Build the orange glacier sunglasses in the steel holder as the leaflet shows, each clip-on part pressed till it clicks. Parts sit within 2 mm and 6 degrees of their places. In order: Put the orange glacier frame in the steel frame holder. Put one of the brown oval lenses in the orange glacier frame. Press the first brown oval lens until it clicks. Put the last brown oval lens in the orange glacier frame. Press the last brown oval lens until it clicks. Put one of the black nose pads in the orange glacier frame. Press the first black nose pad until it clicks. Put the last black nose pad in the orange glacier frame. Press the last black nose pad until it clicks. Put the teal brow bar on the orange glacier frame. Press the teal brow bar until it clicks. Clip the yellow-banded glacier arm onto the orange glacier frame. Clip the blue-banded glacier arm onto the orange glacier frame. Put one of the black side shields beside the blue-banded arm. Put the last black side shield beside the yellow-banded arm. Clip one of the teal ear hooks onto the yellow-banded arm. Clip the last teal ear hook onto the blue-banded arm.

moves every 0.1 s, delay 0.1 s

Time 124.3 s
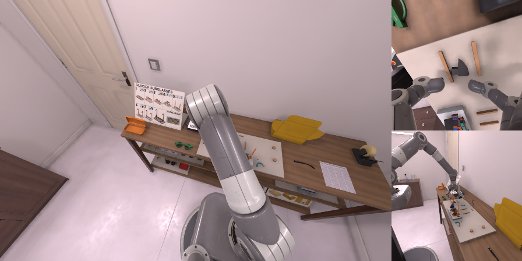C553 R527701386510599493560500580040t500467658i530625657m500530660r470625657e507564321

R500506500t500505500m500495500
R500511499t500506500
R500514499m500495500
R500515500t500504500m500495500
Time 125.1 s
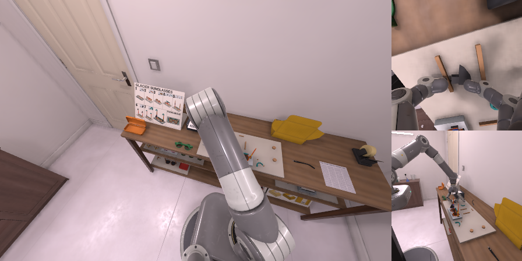C553 R527710385510599492559500581025t500473659i530625657m500522660r470625657e507569324

R500502500t500504500m500495500
Rm500495500
Rt500504500m500495500
Rt500504500m500495500
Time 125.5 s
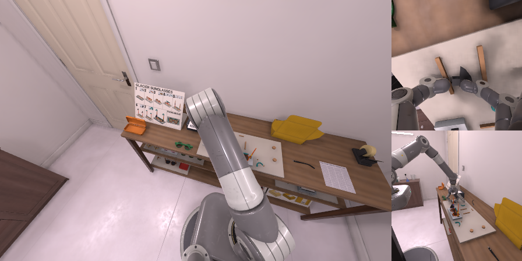C553 R527711385510599493559500581016t500477658i530625657m500516660r470625657e507570325

Rt500504500m500495500
Rt500504500m500495500
Rt500504500m500495500
Rt500501500m500499500
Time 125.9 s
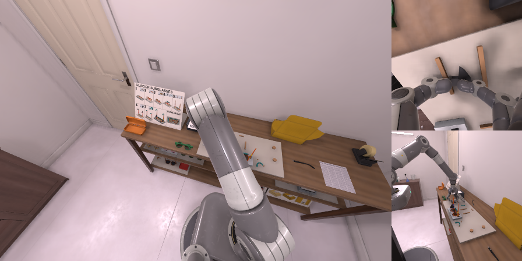C553 R527711385510599493559500581007t500480658i530625657m500510660r470625657e507570325

R501499501t500502499i500499501m500497497
R501496501t500504498i500493506m500493495r500496504
R501490500t500506497m500490494r500491507
R500486499i500492506r500491507
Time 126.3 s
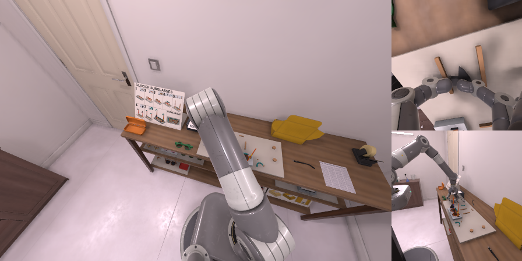C553 R527710386510599493559500581006t500480658i530623658m500510660r470624658e507569324

R500484500t500507497i500492506m500490495r500492506
R500486500t500507496i500492506r500492506
R500492500i500492505r500492505
Ri500492505r500492505
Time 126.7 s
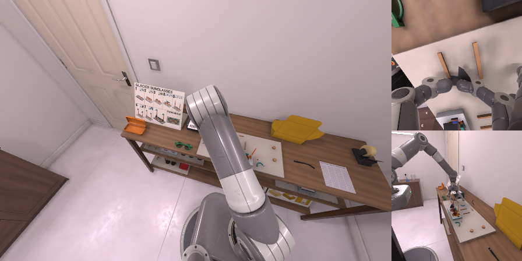C553 R527704386510599493559500581006t500480659i530613666m500510660r470613666e507565322

Ri500492505r500492505
Ri500492505r500492505
R501499499500498500500t500508495i500492504m500488493r500492504
R502496498498492498500t500509495m500487493r500496502
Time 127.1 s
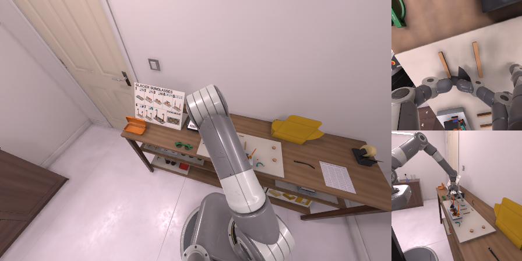C553 R527703386510599493559500581006t500480659i530603672m500510660r470603673e507565322

R503493497496484495500t500510494i500496502m500486492r500497501
R504489497494476493500i500496502r500497501
R506486495492470492500
R508484494489467491500
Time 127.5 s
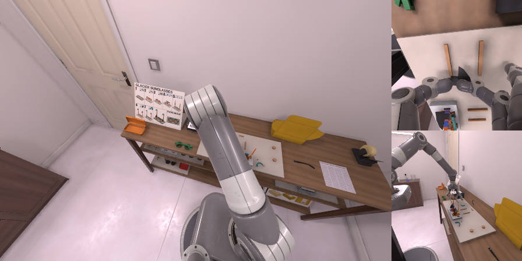C553 R529700384518598490539502592006t500480659i530597675m500509660r470597675e506564320

R509482493487466491500
R510482493485467491500e492500494
R510483492483467491500e491501495
R510483492481468492500r500499501e494501497
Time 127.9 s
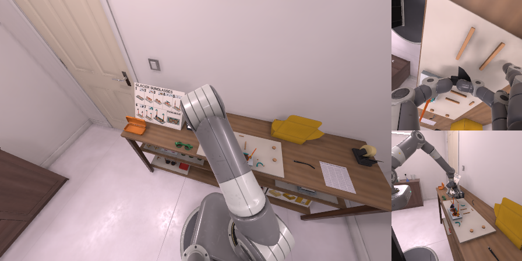C553 R533692381536592487489518598006t500480659i530595676m500509660r470596676e503562317

R511483492480469492500
R512483492478470492500
R511483491477471492500
R510484491475472493500
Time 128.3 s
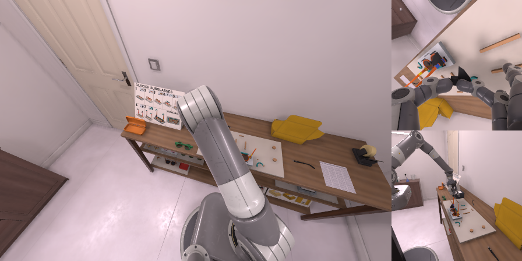C553 R538684378554582482450548572006t500480659i530595676m500509660r470595677e502562316

R511485492474473493500
R512486492473475493500
R511488491471476494500
R511488491470477494500
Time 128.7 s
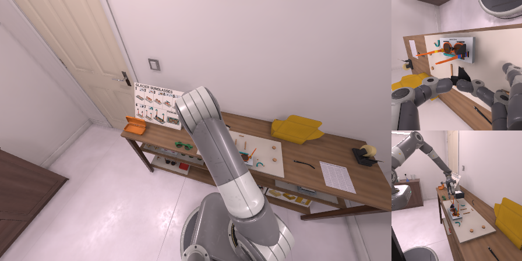C553 R543677374569569479435573522006t500480659i530595677m500510660r470595677e501563316

R512489491469479494500
R512491491468481495500
R512492492467482495500e491513503
R511494491466483495500
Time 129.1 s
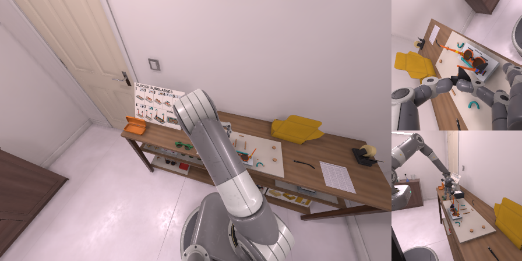C553 R549671370582552476442574464006t500480659i530595677m500510660r470595677e499566317

R510496491466485495500
R511500492465487495500
R511503492464488496500
R509507493467491496500
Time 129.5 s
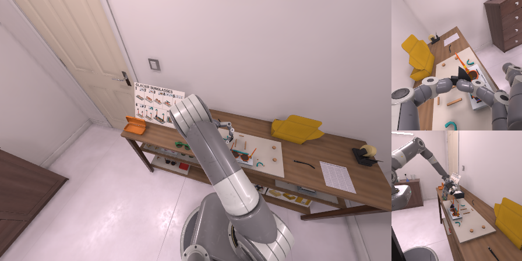C553 R554669367591533474461545420006t500480659i530595677m500510660r470595677e495572319

R508510494471493496500
R506511496478495497500
R503509498485498498500
R501505499493499499500
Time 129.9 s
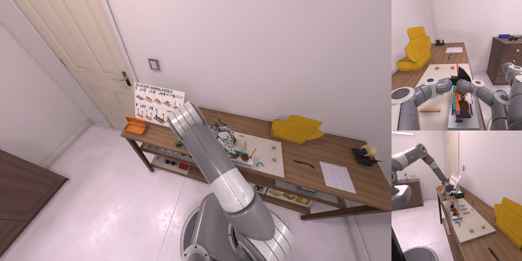C553 R557672364595517474472506404006t500480659i530595677m500510660r470595677e492582322

R501502499
R501500499
hold
hold
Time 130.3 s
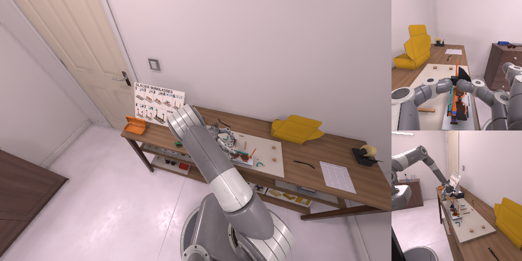C553 R558673364595514474473501404006t500480659i530595677m500510660r470595677e492584323

R500502500
R500505499500499499500
R501506499
R500506500
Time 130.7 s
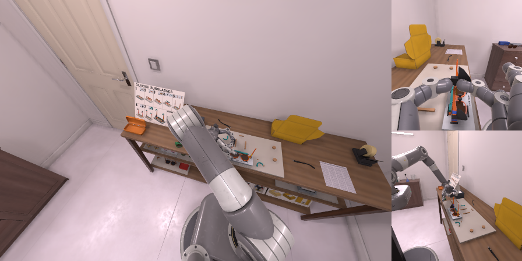C553 R558675363596513474474501403006t500480659i530595677m500510660r470595677e491585323

R500505500
R500505500
R500505500
R500505500m500487493
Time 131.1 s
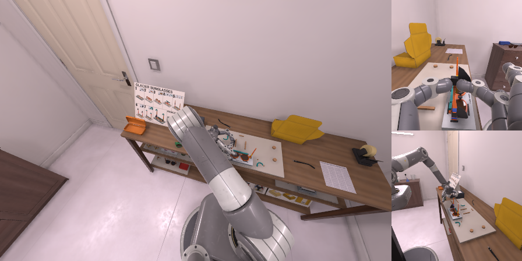C553 R558677364596513474474501403006t500480659i530595677m500510660r470595677e491587324

R500505500
R500505499
R500505499
R500505500
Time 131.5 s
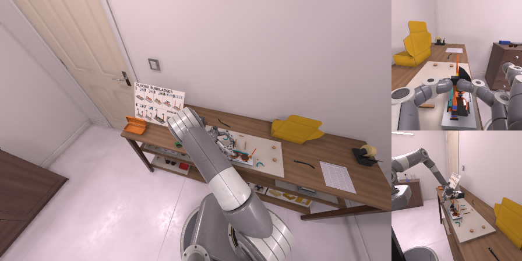C553 R558679363596513474474501403006t500481658i530595677m500510661r470595677e491589325

R500504500
hold
hold
R501500500
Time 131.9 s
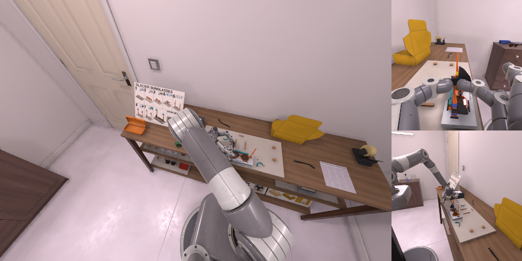C553 R558681363596513474474501403006t500481658i530595677m500510662r470595677e491590325

R501504501500503499500m500485491
R500509501499505499500
R500514501499504499500
R501515500
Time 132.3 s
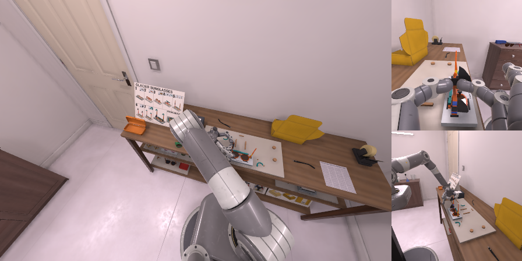C553 R557683364595512470470500405006t500481658i530595677m500510662r470595677e491593327

R501515499
R500514499
R500511499
R500507499
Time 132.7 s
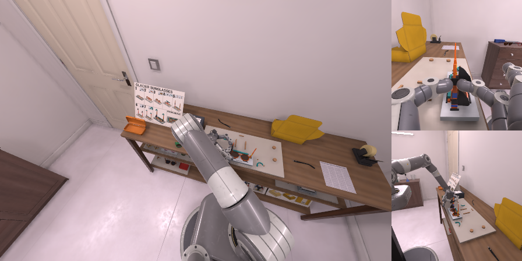C553 R558690363594511469469500405006t500481658i530595677m500510661r470595677e492600329

R500504500
R501502500
R501501500
hold
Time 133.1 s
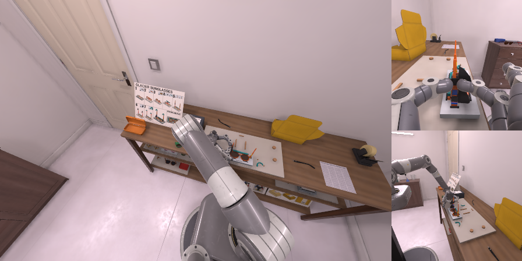C553 R558692363594512469469501405006t500481658i530595677m500510661r470595677e492602329

hold
Rt500504498m500492496
R500501500500499500500t500501500m500499500
Rt500498500m500502500
R500500500500500500500t500497500m500503500
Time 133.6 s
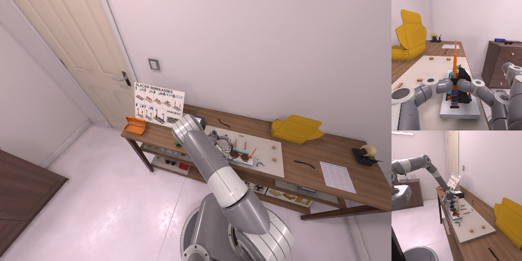C553 R558692363595512470469501405006t500481658i530595677m500510662r470595677e492602329

Rt500495500m500505500
Rt500489500i500515492m500514499r500515492
Rt500489501i500519489m500515499r500517491
Rt500494500i500519489m500512499r500517490
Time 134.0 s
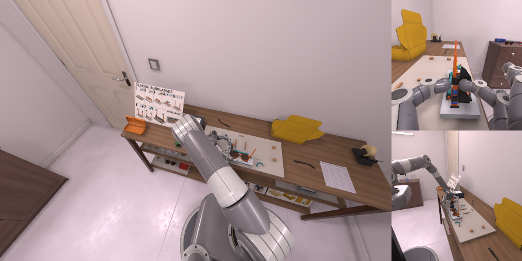C553 R558692363595512470469500405016t500476658i530597675m500516661r470597676e492602329

R497499501i500516489r500513491
R493497501i500512491r500509493
R491491502r500509493
R492484503i500504496
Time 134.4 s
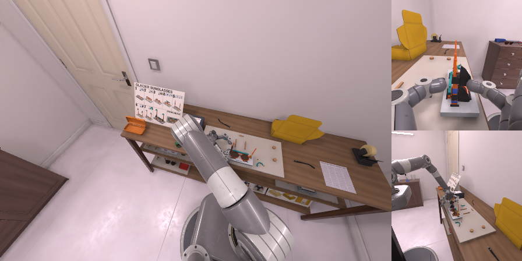C553 R556691364595512470469501405034t500470658i530620661m500528660r470618663e491602329

R495480503
R498479503r500505496
R500484502i500501499r500504496
R500490501
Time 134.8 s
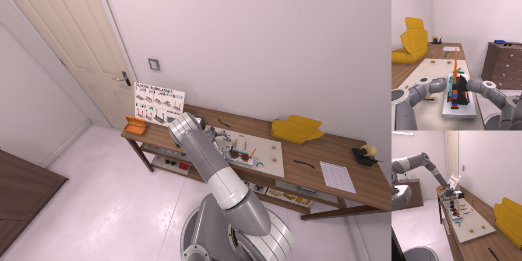C553 R554683365595512470469500405034t500470658i530624658m500528660r470622660e490596327

hold
R500499500
hold
hold
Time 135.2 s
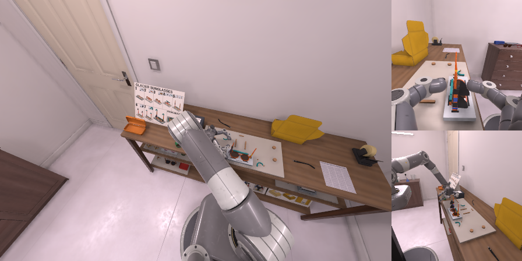C553 R554681365595512470469500405034t500470658i530624657m500528660r470624657e490594326

R502498501502506505500
R504496502504513511500
R507495504507519516500
R507496503510523519500
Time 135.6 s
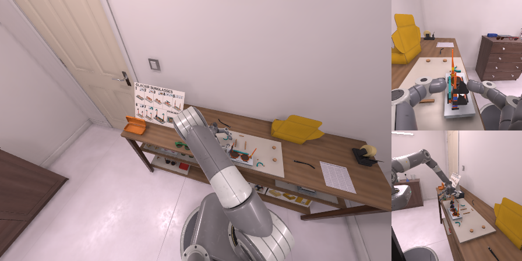C553 R554680366588523458457500410034t500470658i530624657m500528660r470625657e495591328

R508498501513526520500
R509500500516527520500
R509502499518527519500
R508503497520527517500e544464495
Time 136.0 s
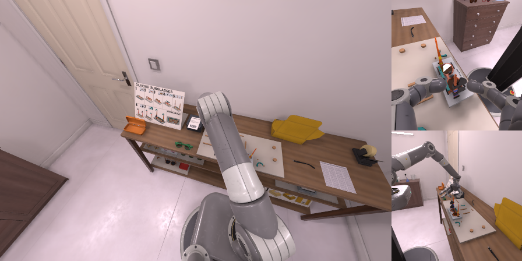C553 R557680366556556439426500433034t500470658i530624657m500528660r470625657e514579333

R507505495521527515500
R505507494523527513500
R504508493524527511500
R503508492525527508500
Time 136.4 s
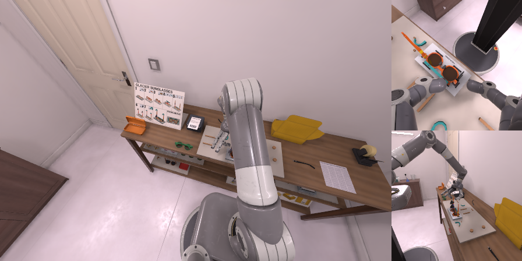C553 R559684364517583447405499468034t500470658i530624657m500528660r470625657e532563329

R501509492526527505500e518462469
R499509491526526503500e512465467
R498508492524524501500e507470468
R499506493520521499500
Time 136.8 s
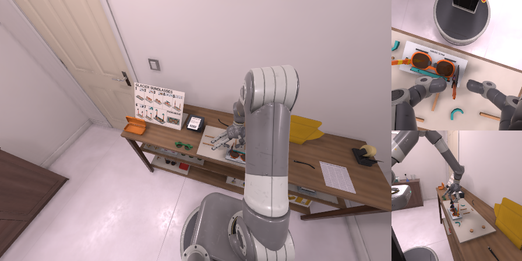C553 R558689361497598479400498508034t500470658i530624657m500528660r470625657e540548317

R498504494516516498500
R498503496511511498500
R499502498506505499500
R500501499502501500500
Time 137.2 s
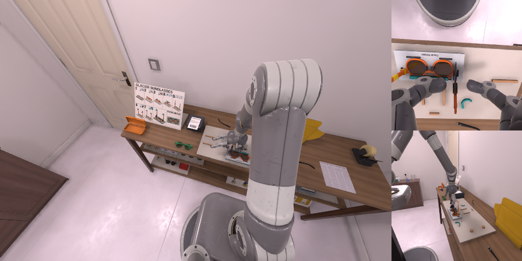C553 R558690360497600500404497529034t500470658i530624657m500528660r470625657e541540308

hold
R500499500
hold
R499500500
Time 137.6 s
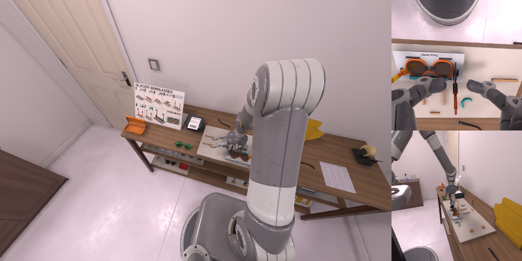C553 R558690360497600501404497529034t500470658i530624657m500528660r470625657e541540307

R498501500
hold
hold
hold
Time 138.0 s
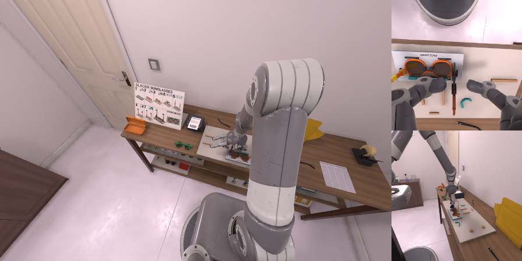C553 R557691360497600501404497529034t500470658i530624657m500528660r470625657e541540307

Rt500504500m500495500
Rt500505500
Rm500495500
Rt500504500m500495500
Rm500495500
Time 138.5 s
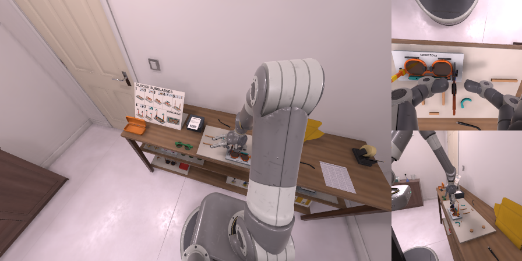C553 R557691360497600501404497529025t500474658i530624657m500523660r470625657e541540307

Rt500503500m500495500
Rt500504500m500495500
Rm500495500
Rt500504499m500495499
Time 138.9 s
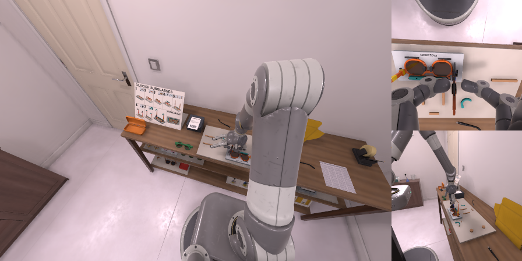C553 R557691360497600501404497529016t500477659i530624657m500517660r470625657e541540307

Rt500504499m500494499
Rt500504500m500495500
Rt500504500m500495500
Rt500505500m500495501
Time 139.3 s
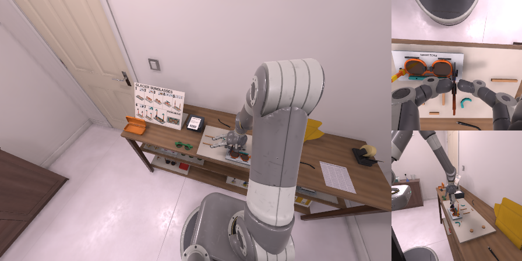C553 R557691360497600501404497529006t500481658i530624657m500511660r470625657e541540307

Rt500505499m500496500
R500499500t500505500
R500498501497500501500t500501499m500498499r500500501
R501496501494500502500i500497503m500497498r500496503
